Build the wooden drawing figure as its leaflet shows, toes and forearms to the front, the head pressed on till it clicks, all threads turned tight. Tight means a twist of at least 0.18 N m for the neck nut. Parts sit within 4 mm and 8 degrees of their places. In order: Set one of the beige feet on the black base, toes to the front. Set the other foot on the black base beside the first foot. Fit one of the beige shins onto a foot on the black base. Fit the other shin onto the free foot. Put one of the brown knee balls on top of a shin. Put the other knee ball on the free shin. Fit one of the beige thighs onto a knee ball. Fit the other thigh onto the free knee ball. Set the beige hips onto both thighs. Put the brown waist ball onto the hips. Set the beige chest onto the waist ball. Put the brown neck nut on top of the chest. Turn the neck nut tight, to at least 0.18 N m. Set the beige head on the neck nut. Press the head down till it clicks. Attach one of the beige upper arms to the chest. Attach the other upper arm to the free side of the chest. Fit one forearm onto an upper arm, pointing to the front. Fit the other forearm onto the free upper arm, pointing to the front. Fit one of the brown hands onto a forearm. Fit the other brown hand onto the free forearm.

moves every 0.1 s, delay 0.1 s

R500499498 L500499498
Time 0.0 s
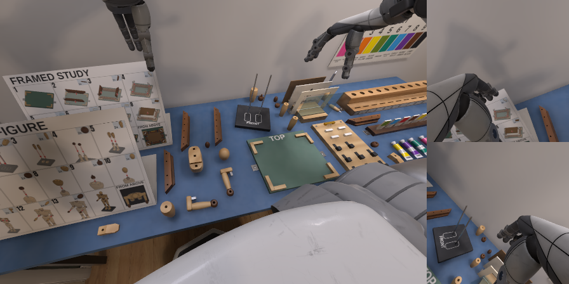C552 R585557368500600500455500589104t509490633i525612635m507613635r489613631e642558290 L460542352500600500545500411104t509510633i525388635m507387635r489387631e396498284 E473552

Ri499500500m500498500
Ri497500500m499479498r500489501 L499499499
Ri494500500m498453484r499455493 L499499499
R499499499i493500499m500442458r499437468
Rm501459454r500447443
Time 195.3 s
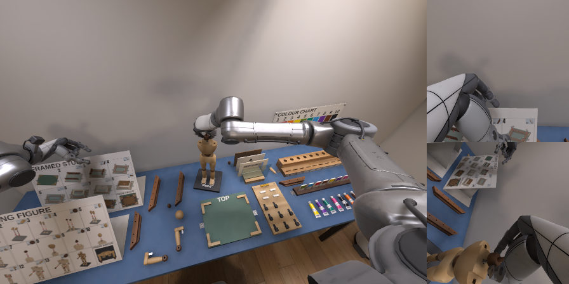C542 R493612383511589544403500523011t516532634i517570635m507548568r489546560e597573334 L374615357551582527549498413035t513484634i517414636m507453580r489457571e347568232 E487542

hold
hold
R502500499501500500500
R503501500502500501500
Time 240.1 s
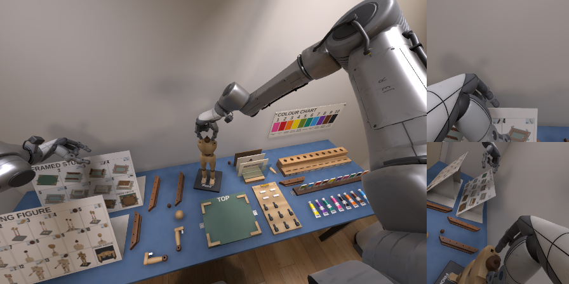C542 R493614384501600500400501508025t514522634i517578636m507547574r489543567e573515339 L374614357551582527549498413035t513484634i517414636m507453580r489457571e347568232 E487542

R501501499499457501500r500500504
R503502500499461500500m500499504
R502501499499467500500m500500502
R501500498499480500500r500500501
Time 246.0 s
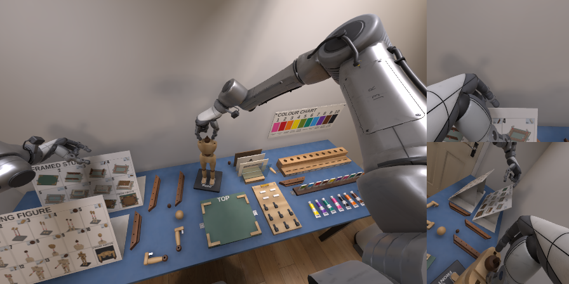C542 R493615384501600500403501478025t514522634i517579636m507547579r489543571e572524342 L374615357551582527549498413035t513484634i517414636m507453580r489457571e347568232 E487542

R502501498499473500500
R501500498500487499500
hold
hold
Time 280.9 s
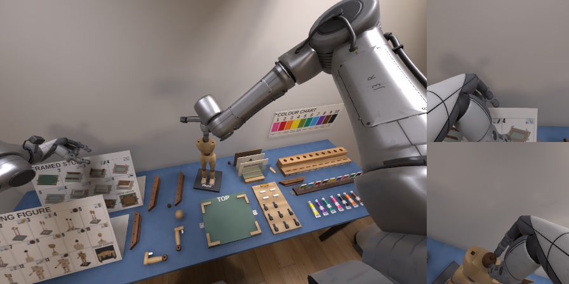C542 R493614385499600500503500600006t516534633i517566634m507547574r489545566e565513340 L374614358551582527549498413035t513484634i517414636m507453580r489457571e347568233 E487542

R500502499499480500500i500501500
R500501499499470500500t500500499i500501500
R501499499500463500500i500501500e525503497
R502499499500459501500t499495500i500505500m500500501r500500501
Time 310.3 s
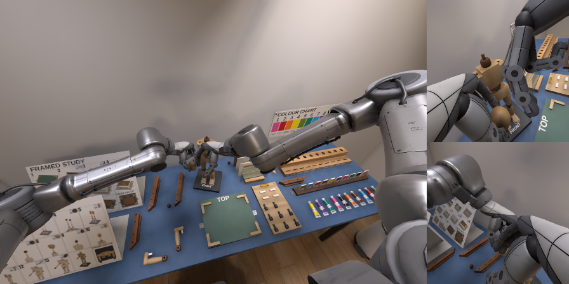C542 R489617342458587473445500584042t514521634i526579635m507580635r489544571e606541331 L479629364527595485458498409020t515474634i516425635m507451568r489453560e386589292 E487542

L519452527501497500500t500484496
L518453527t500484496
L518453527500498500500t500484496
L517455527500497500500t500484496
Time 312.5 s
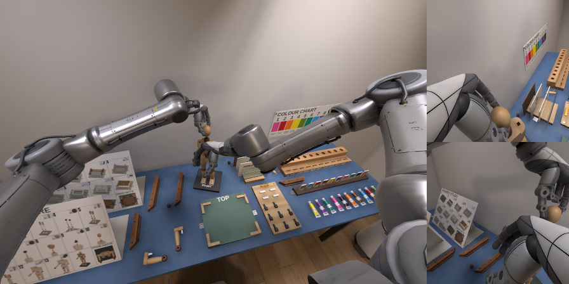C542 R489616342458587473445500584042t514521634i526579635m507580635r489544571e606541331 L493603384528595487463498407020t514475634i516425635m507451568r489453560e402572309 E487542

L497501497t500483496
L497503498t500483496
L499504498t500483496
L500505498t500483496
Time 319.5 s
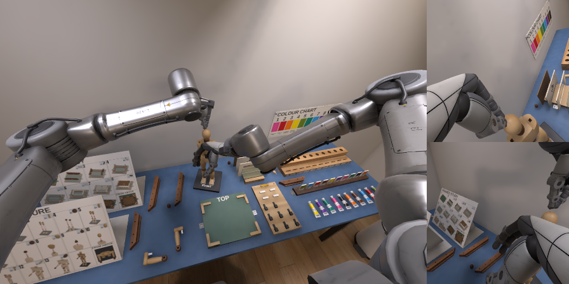C542 R489617342458587473445500584042t514521634i526579635m507580635r489544571e606541331 L492596384500600500464500407000t517457634i518446635m507453576r489456567e408561313 E487542

R508499506503506500500 Lt496520503i498477504m500500502r500500502
R515499511506510500500 Lt493543502i498453502m499500505r500501504
R520500516509514499500 Lt492550498i498449499r500501504
R523500519510516499500 L499493497i500464495
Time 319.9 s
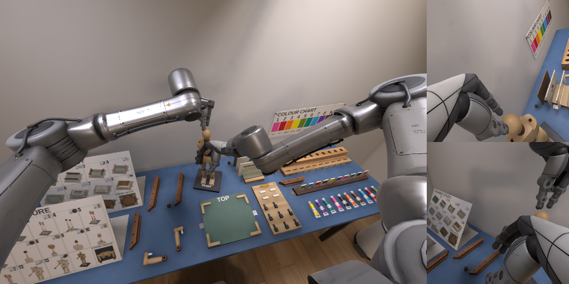C542 R493616346456588482454495589042t514521634i526579635m507580635r489544571e611545328 L492596384500600500464500407037t512486638i516413639m507453578r489456570e408561313 E487542

R523500520510516499500e512512492 L498484496500499500500i500484496r500500501
R523500520511516499500e509510494 L495491488500497500500
R522500520511517499500 L491511477500494501500
R522500520511517499500 L487530467500492501500
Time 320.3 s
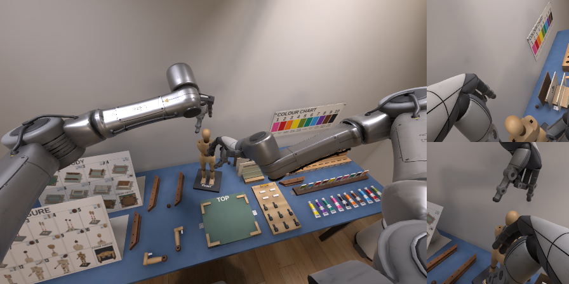C542 R503617356456589505475482595042t514521634i526579635m507580635r489544571e615549324 L491594381500600500466500406072t509510633i516389635m506453580r489457571e405561312 E487542

R522500520510517499500 L485537463501491501500e482525488
R522500520510516498500 L485539462500491501500
R522501520510516498500e497509502 L486540462500491501500
R519500517509514499500 L487543460499491502500
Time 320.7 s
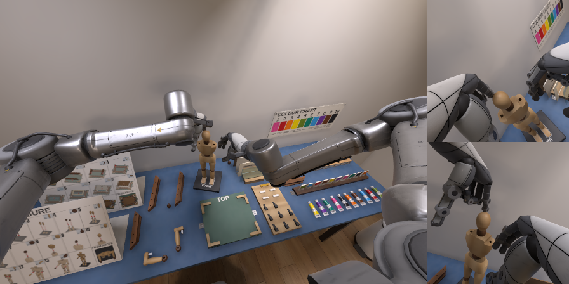C542 R513617365461588528497469595042t514521634i526579635m507580635r489544571e617554324 L485607368499600502479502402077t509510633i514381631m506453580r489457571e397572307 E487542

R514500512507511499500 L488544459498491502500i504507503
R509500507505507499500 L486540461499491502500i501500500
R503500503 L485539462499491502500i500498499
L485540462500491502500
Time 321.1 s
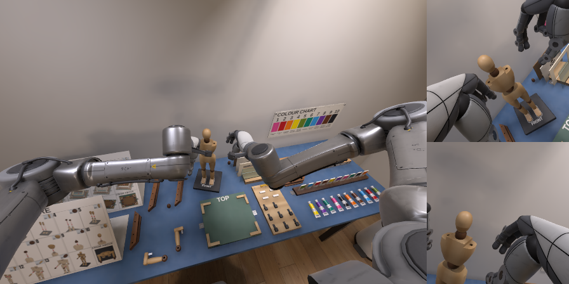C542 R518617371466585540509461592042t514521634i526579635m507580635r489544571e616556324 L480623354497600501490501400072t509510633i517391635m506453580r489457571e394582301 E487542

L486540462500491502500e494529481
L486540461500491502500e494528480
L486539462500490501500e495529478
L486539462500490501500
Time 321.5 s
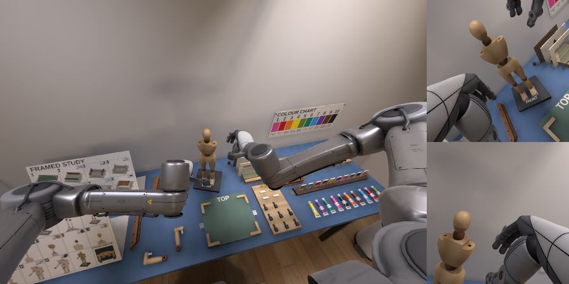C542 R518617371466585540509460591042t514521634i526579635m507580635r489544571e616556324 L474641337494600501505501400071t509510633i517393636m506453580r489457571e391598291 E487542

L486539462500491502500
L486539462500491502500
L486539462500490501500e497526472
L486539463500490501500e497523472
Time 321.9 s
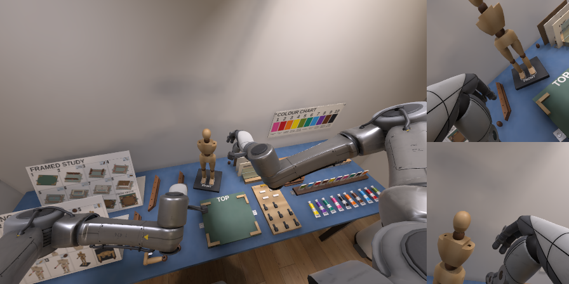C542 R518617371466585540509460591042t514521634i526579635m507580635r489544571e616556324 L468657322493600501519502402071t509510633i517393636m506453580r489457571e389610279 E487542

L486539463500491502500e498523471
L488539468500493502500e499521473
L490538477500494501500e500516478
L494534487
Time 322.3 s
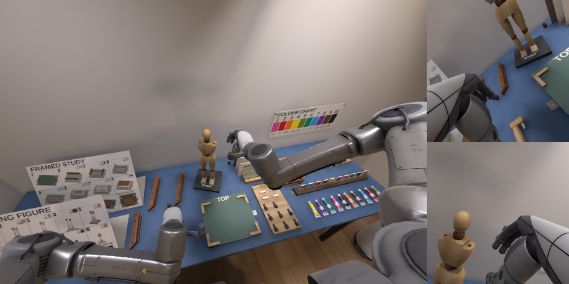C542 R518617371466585540509460591042t514521634i526579635m507580635r489544571e616556324 L463673309491600500530503405071t509510633i517393636m506453580r489457571e389619268 E487542

L497529494
L498520498
hold
L500501499
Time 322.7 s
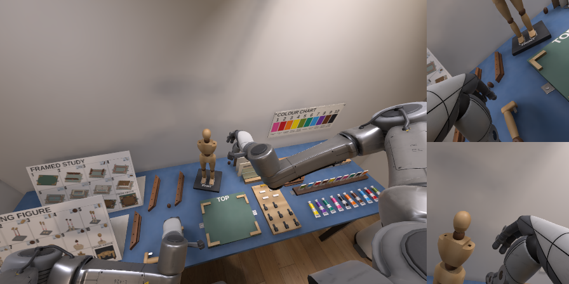C542 R518617372466585540509460591042t514521634i526579635m507580635r489544571e616556324 L462684307491600500532503405071t509510633i517393636m506453580r489457571e389621265 E487542

hold
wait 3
L500499500
hold
hold
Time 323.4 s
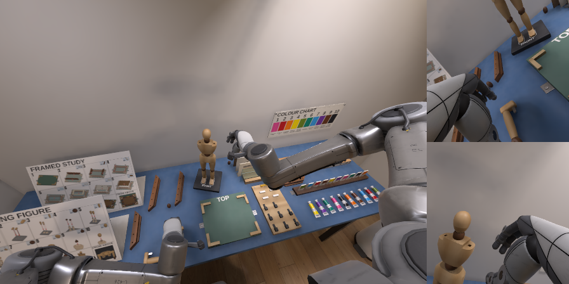C542 R518617372466585540509460591042t514521634i526579635m507580635r489544571e616556324 L462684307491600500532503405071t509510633i517393636m506453580r489457571e389621265 E487542

L499501499
L498509499
L497517499e501501499
L498520499e502502499
L498518499e502503499
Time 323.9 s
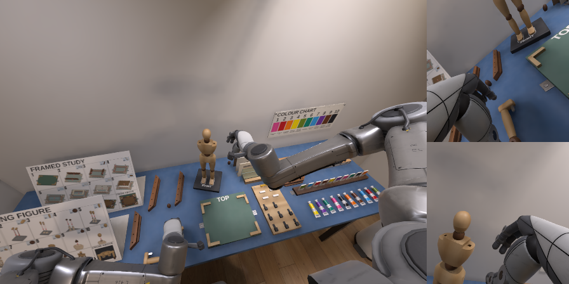C542 R518617372466585540509460591042t514521634i526579635m507580635r489544571e616556324 L461689307491600500532503405071t509510633i517393636m506453580r489457571e390622264 E487542

L498517499e502504497
L498515499e502503497
L498509499e502501499
L499503499
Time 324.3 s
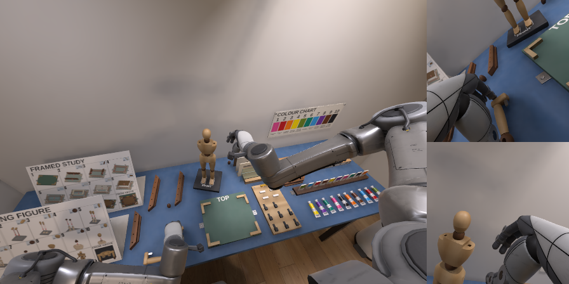C542 R518617372466585540509460591042t514521634i526579635m507580635r489544571e616556324 L461696307491600499532502405071t509510633i517392636m506453580r489457571e391623263 E487542

hold
hold
Lt501496501i500499500
Lt501493501i499502500
hold
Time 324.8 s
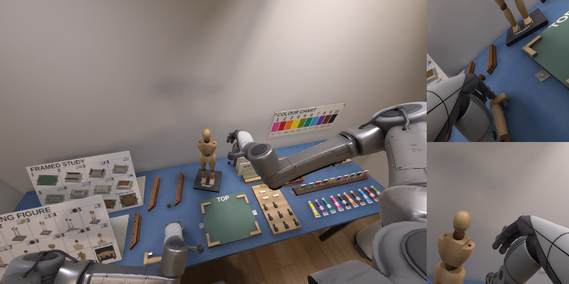C542 R518617372466585540509460591042t514521634i526579635m507580635r489544571e616556324 L461696307491600500532503405069t509508633i517393636m506453580r489457571e390623263 E487542

Lt501495500i500503500
Lt500498501
Lt500491502i501508502m500500498r500500498
Lt500484502i500515502m501500496r500500497
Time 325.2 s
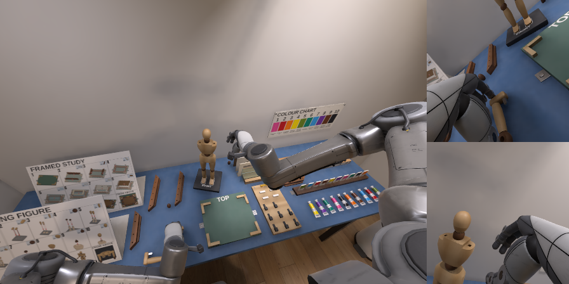C542 R518617372466585540509460591042t514521634i526579635m507580635r489544571e616556324 L461696307491600500532502405064t510504634i516395636m506453580r489457571e390623263 E487542

Lt500482501i500516502r500500497
L500498499t500483501m500500497r500500497
L500488499t500482502m500500497r500500497
L500476500t500482502m500500497r500500497
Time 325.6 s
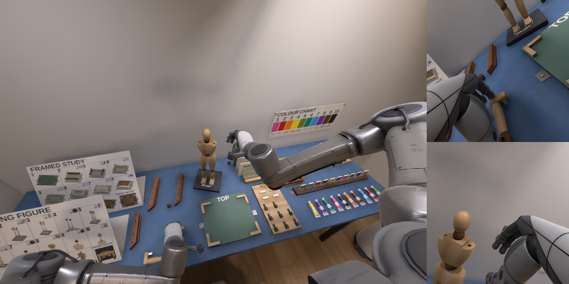C542 R518617372466585540509460591042t514521634i526579635m507580635r489544571e616556324 L461696307491600499532502405061t510503634i516398636m507453576r489457568e390623263 E487542

L501468504503500500500t500482502m500500497r500500497e495492508
L502466509507501500500t500483502m500500497r500499497e497491511
L505467517512502501500t500483502m500500497r500499497e500492513
L507469525516503502500t500483502m500500497
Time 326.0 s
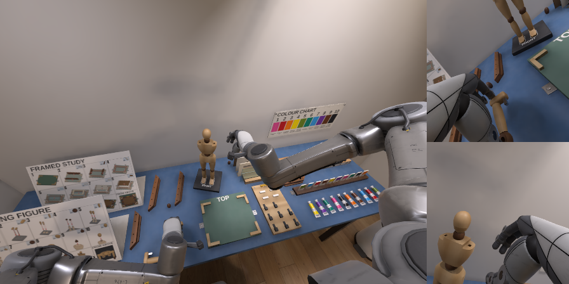C542 R518617372466585540509460591042t514521634i526579635m507580635r489544571e616556324 L461683310491599506531508405061t510503635i516398636m507453571r489456563e389620267 E487542

L508470529519504502500t500482501m500499498r500499498
L508471530520504502500t500483501m500499498
L508471530521504501500t500483501m500499499r500498499e505491517
L507471531521504501500t500483502m500499499e505489518
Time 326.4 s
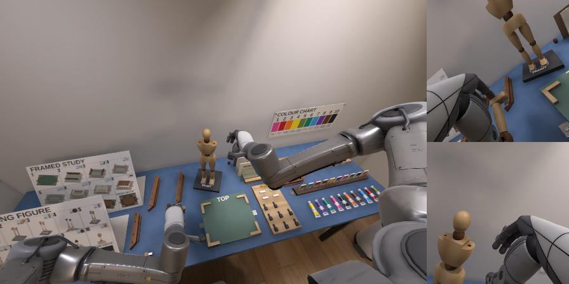C542 R518617371466585540509460591042t514521634i526579635m507580635r489544571e616556324 L464672321489595528526530408062t510502634i516397636m507452569r489455561e390618271 E487542

L507471531520504501500t500483502e505489517
L507472530520504501500t500483502e506491516
L508472530520504502500t500483502e506490517
L507472531521504502500t500483502e507490517
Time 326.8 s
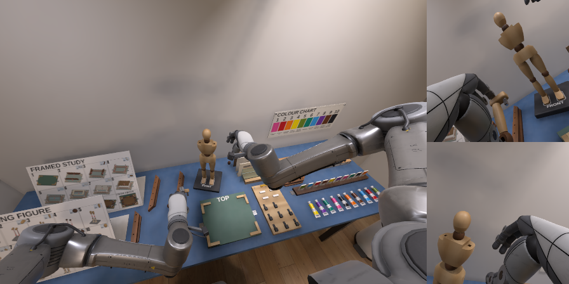C542 R518617371466585540509460591042t514521634i526579635m507580635r489544571e616556324 L468660336490583555521555419062t510503635i516397636m507451568r489453560e393614278 E487542

L507472531520504501500t500483501e507489517
L507473531520505501500t500483501e508489517
L507472531520505501500t500483501e509488518
L507472531520504501500t500483502e510488518
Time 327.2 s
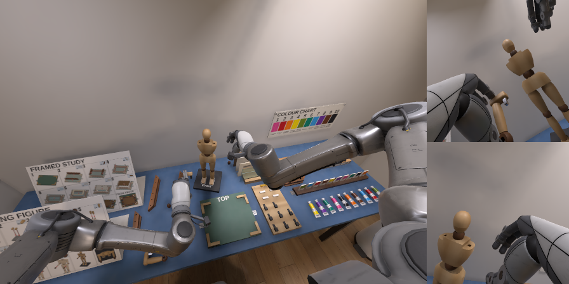C542 R518617371466585540509460591042t514521634i526579635m507580635r489544571e616556324 L471647351493562578514579440062t510503634i516397636m507451568r489453560e397609286 E487542

L507472531520504501500t500483502e512488518
L507472532521504502500t500483502e514488518
L506473532520504502500t501483502e515488517
L507473532520504501500t501483502e517489517
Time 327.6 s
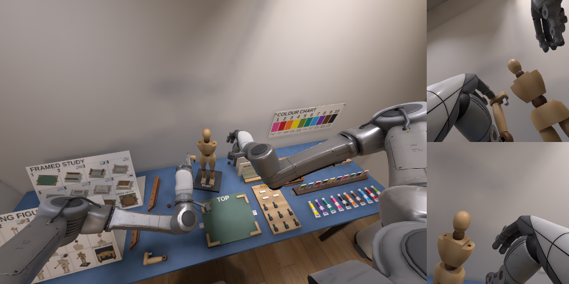C542 R518617371466585540509460591042t514521634i526579635m507580635r489544571e616556324 L475634365496536593509593464062t510503635i516397636m507451568r489453560e402604293 E487542

L506473532520504501500t501483502e518489517
L506474531519504501500t501483501
L505481527517504501500t501483501
L504490521513503501500t501483501
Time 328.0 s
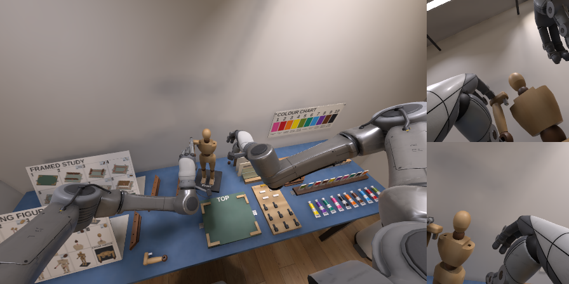C542 R518617371466585540509460591042t514521634i526579635m507580635r489544571e616556324 L478623379501510599507599490062t510502634i516397636m507451568r489453560e410601299 E487542

L502504511508502501500t501483502
L500513503t501483502
L500512498t501483502
L499505498t501483502
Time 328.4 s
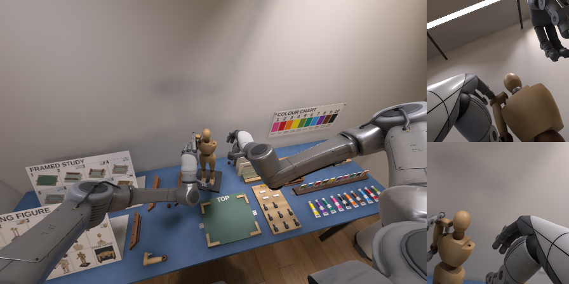C542 R518617371466585540509460591042t514521634i526579635m507580635r489544571e616556324 L479625384504500600505600500062t510503634i516397636m507451568r489453560e415603299 E487542

Lt501483502
L499499499t501483502
Lt501483502
L498498500t501483502
L498498500501500501500t501483502
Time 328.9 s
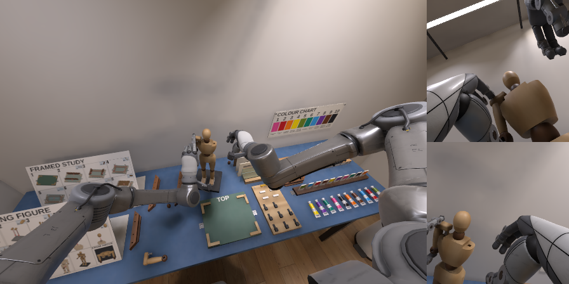C542 R518617371466585540509460591042t514521634i526579635m507580635r489544571e616556324 L479625384504500600505600499062t510503635i516397636m507451568r489453560e415603299 E487542

L498500500t501483502
L499503499t501483501
L500505499t501483501
L500504499t501483501
